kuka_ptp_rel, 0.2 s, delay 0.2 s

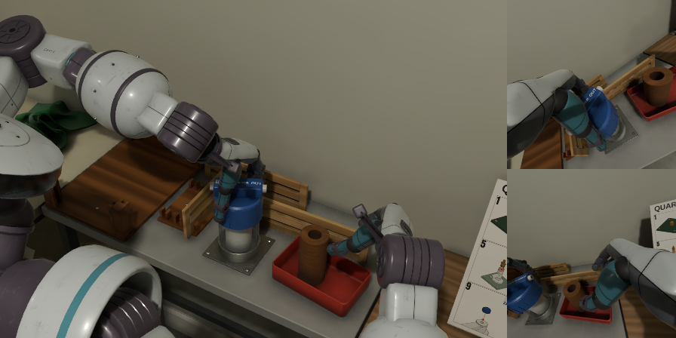R joints 3 57 66 132 92 -73 53, 505 -469 183, 26 65 -71, 93 -37 0, 48, tips 21 11 153, 21 105 155, 9 55 93. L joints 142 10 -88 119 69 -91 98, 560 -217 155, 1 0 -100, -98 21 -1, 112, tips 21 8 153, 30 -124 155, 6 -124 155. Torso joints 273. Camera -311 -594 983, 73 29 -62, 37 -93 0

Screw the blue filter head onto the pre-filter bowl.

R: PTP_REL {A1 0.00, A2 0.04, A3 -0.01, A4 0.03, A5 -0.03, A6 0.01, A7 0.06}
L: PTP_REL {A1 -0.01, A2 0.05, A3 0.01, A4 0.03, A5 0.00, A6 0.02, A7 -0.01}
L: GRIP(112.2)
L: SET_index({index_x 0.0, index_y 1.8, index_z 0.1})
